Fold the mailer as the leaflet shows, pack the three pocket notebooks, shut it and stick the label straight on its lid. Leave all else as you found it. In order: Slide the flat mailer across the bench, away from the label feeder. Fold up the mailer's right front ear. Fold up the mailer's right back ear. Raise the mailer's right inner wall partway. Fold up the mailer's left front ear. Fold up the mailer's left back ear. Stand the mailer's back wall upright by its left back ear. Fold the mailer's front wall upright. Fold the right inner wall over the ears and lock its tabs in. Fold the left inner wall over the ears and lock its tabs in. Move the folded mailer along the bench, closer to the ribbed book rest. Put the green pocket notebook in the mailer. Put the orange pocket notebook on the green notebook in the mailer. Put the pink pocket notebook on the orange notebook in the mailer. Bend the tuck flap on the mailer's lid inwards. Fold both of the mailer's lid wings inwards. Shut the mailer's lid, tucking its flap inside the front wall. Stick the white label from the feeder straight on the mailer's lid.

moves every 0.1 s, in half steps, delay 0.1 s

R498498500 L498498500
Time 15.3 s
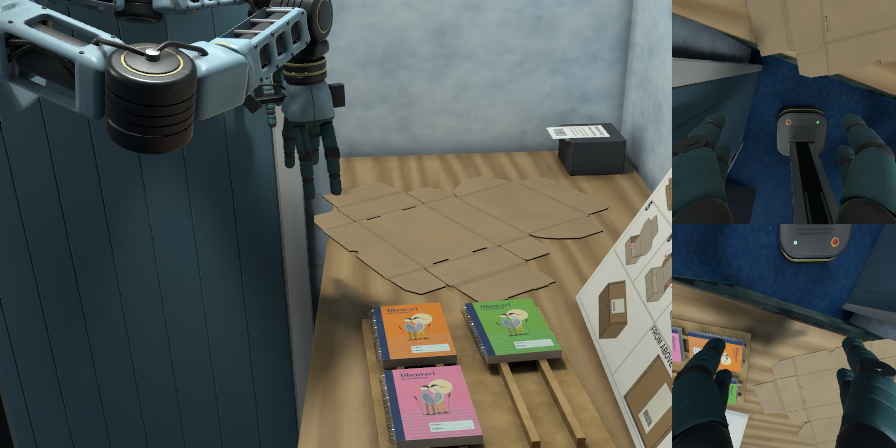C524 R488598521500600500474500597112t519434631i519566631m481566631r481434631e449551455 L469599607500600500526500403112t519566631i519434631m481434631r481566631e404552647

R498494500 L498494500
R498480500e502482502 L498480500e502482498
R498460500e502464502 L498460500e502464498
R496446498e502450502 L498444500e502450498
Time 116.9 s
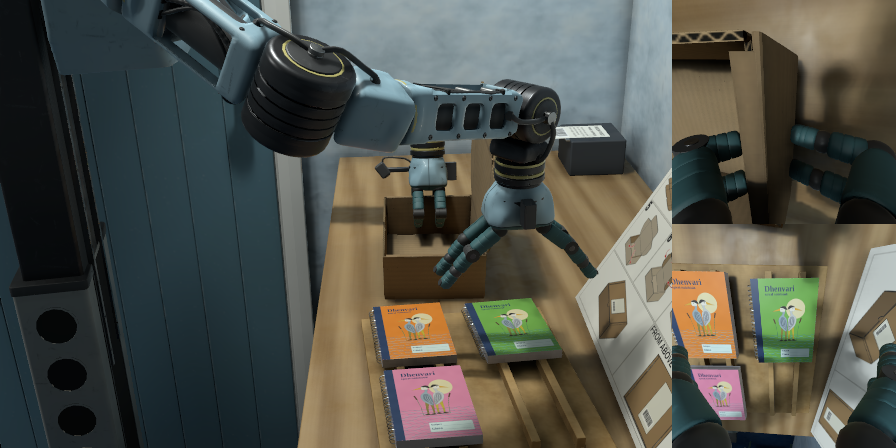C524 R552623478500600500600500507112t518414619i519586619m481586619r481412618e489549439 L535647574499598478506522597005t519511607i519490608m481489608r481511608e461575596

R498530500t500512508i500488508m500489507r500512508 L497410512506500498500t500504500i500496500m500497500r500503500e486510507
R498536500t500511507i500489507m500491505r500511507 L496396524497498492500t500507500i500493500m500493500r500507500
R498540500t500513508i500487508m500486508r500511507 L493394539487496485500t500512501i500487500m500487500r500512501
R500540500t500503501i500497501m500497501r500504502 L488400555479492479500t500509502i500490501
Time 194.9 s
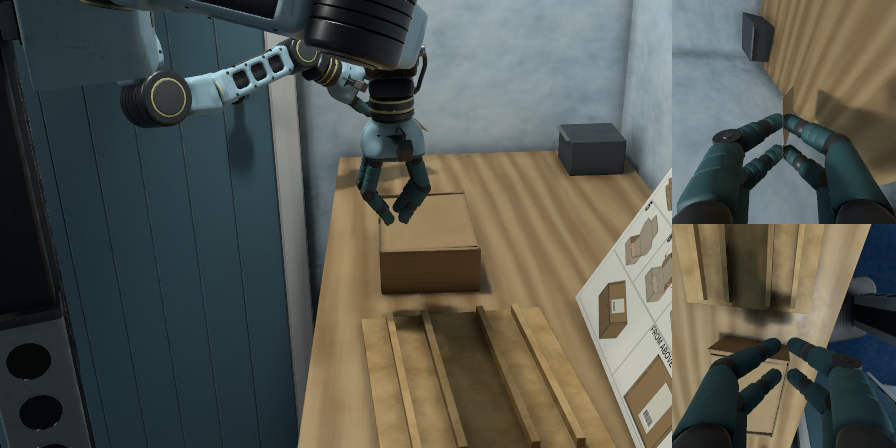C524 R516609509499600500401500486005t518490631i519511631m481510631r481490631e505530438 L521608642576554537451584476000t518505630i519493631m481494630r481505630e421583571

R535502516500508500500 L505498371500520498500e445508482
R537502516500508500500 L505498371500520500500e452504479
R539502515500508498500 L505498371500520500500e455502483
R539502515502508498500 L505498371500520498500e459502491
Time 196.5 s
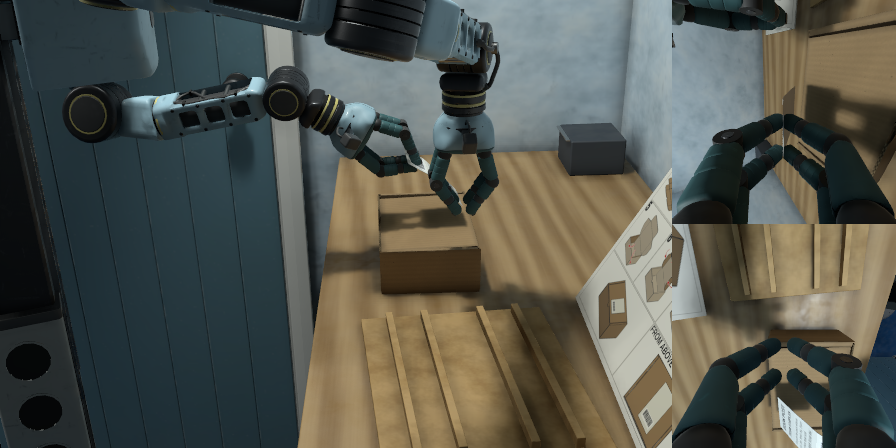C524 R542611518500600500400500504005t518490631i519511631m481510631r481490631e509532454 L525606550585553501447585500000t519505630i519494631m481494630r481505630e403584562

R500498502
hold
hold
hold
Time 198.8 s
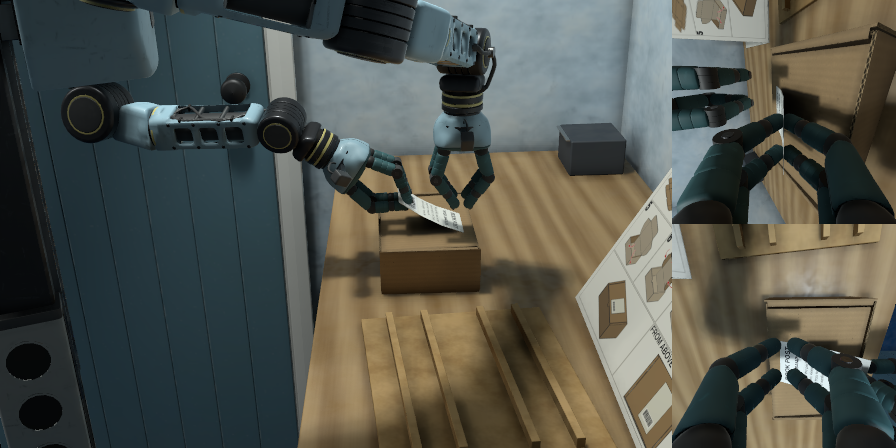C524 R543617537499600500400499505005t518490631i519511631m481510631r481490631e508537472 L521621546582557497443582502000t519505630i519494631m481494630r481505630e401584564

R491530543 L492524501500500504500
R486534529 L494516500
R483536517
R487534509
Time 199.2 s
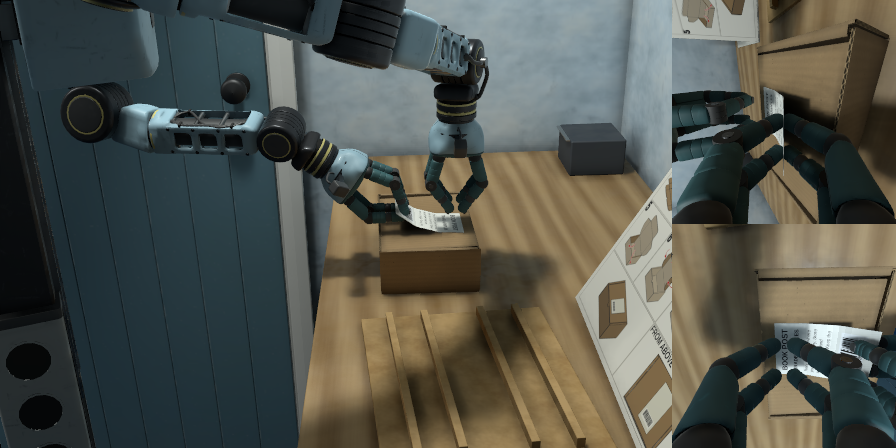C524 R542623544500600500400500505005t518490631i519511631m481510631r481490631e505540482 L520625547581559497441581502000t519505630i519494631m481494630r481505630e401584564

R490528503
R494524500
R496522500
R498514500
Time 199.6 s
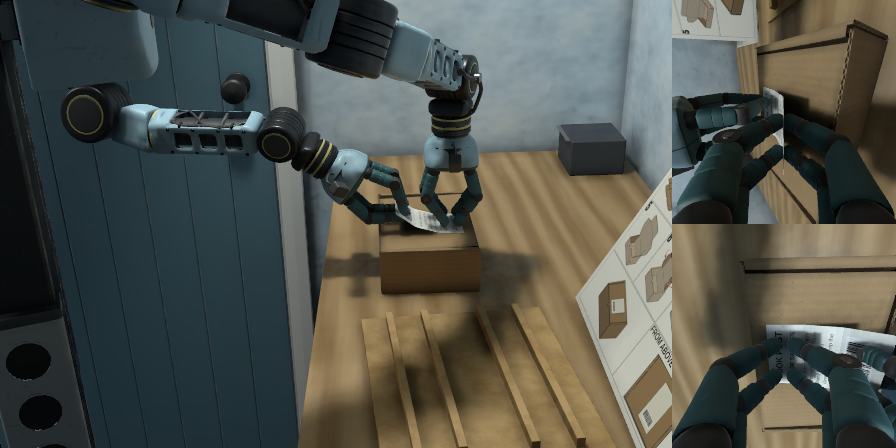C524 R540628545500600500400500505005t518490631i519511631m481510631r481490631e503543485 L520625546581559497441581503000t519505630i519494631m481494630r481505630e401584564

Lt501492497i499518490m499515492r499490496
R496510498r500499501
R496512498t500498501
R496514498r500498501
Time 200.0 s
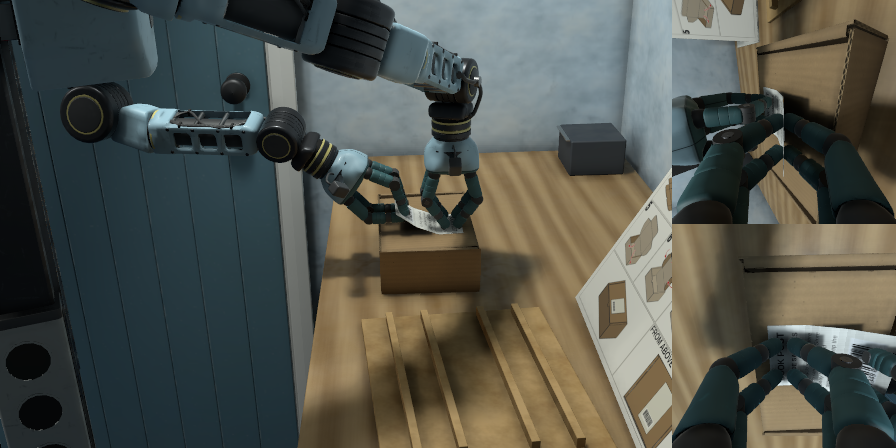C524 R541629545501600500400501505004t518491630i519511631m481510631r481491630e502544486 L520625546581559497441581503000t519505631i519494631m481494630r481505630e401584564

hold
Rt500497502i500499501
Rr500497502
Rt500496502m500500501
R496514498r500497502 Lt500494497i499514493m499512494r499492497
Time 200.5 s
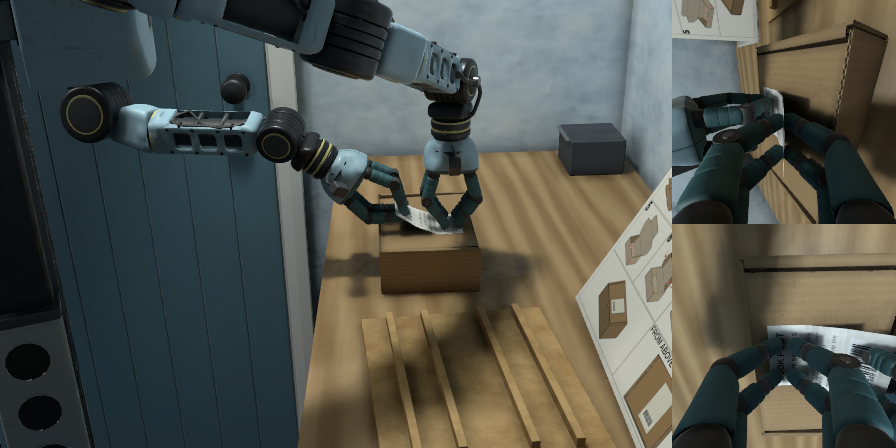C524 R541629545501600500400501505003t518491631i519510631m481510631r481490631e502544486 L520625546581559497441581503000t519505631i519494631m481494630r481505630e401584564

Lt500498499i500505498m500504498r500497499
Rr500496502 Lt500501500i500499500m500499500r500501500
Rt501496502 Lt500503500i500497500m500497500r500503500
Ri500501500m500501500 Lt500505500i500495500m500495500r500505500
Lt500517500i500485500m500485500r500517500
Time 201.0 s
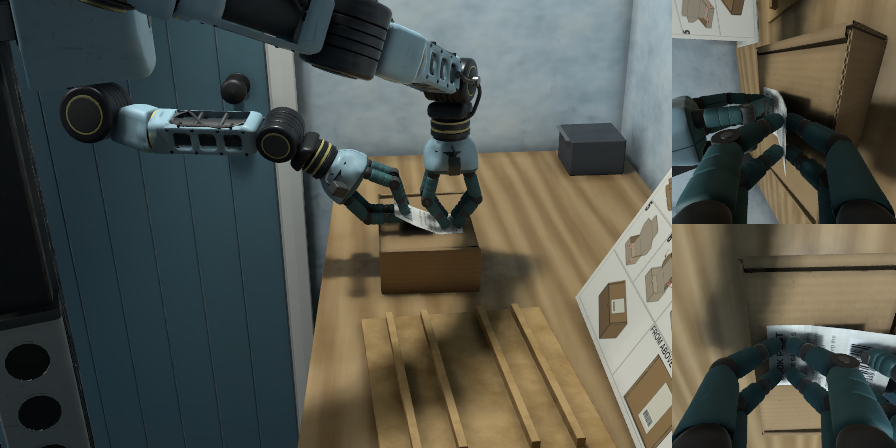C524 R540629545501600500400501505003t519490631i519510631m481510631r481490631e502544486 L520625546581559497441581503000t519507631i519492631m481492631r481507631e401584564

Rt500495502 Lt499518499i500487500m500488500r500519499
Lt499516499m500491500r500517499
Rr500495502 Lt500510499r500511499
Lt500505499r500507499
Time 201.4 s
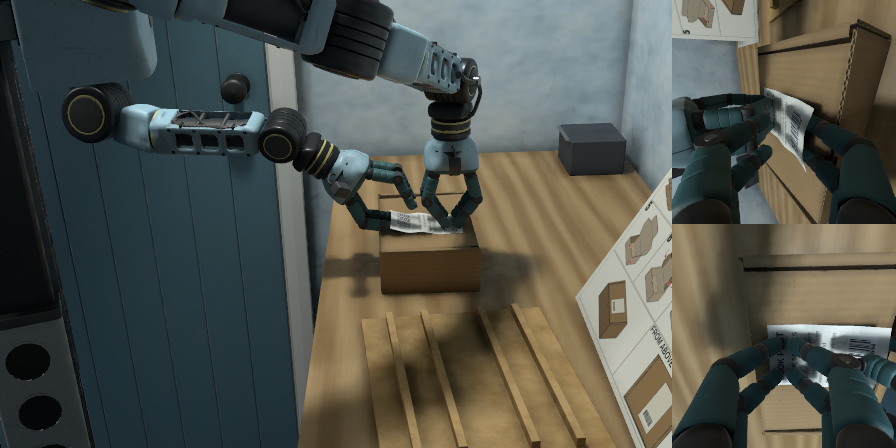C524 R541629545501600501400501505003t519491630i519510631m481511631r481491631e502544486 L521625546581558497442581503031t518526631i519479631m481479631r481525631e402584564

Rt500494503 Lt500498499i500506498m500505499r500497499
Rt500493503i500501501r500494502 Lt500492499i500512497m500511497r500488498
Lt500487498i500517494m500517495r500481496
Lm500513495r500485496
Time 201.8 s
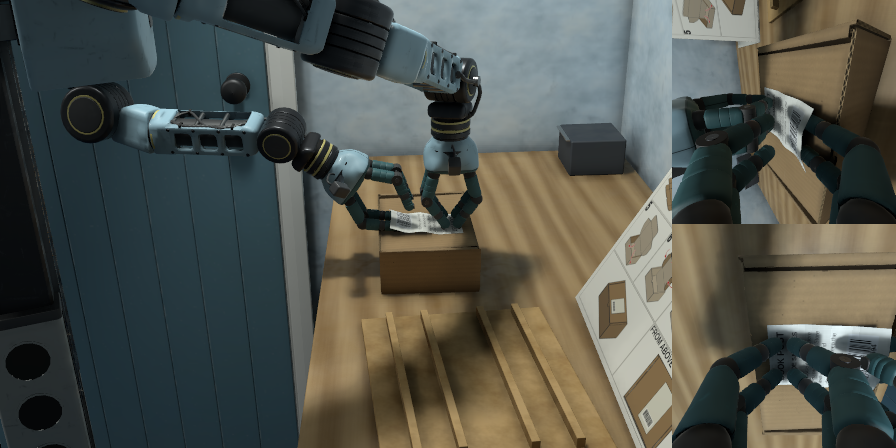C524 R541629545501600500400501505003t519491631i519510631m481511631r481491631e502544486 L520625546581558497442581503021t518523630i519485629m481485629r481521629e402584564

Lt500493499m500508498r500490498
Rt500493503r500494503 L496500500t500498501i500502501m500502501r500498500
L494498500i500498503m500498503r500502502
Rt499492503r500493503 L494498500t500501502m500497503r500503502
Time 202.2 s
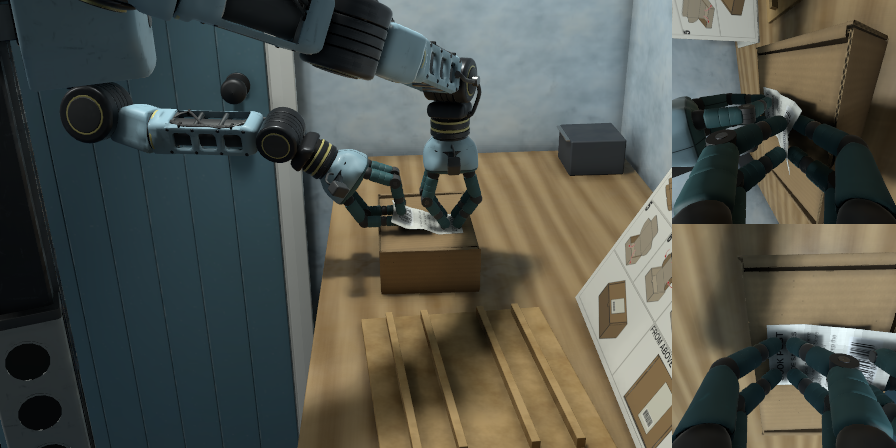C524 R540629545501600500400501505004t519490631i519510631m481511631r481490631e502544486 L520625546581559497441581503003t518514629i519495626m481495627r481511628e401584565

L494498500i500497503m500497502
L492500501
L492500501
Ri500502500 L490498501m500499501
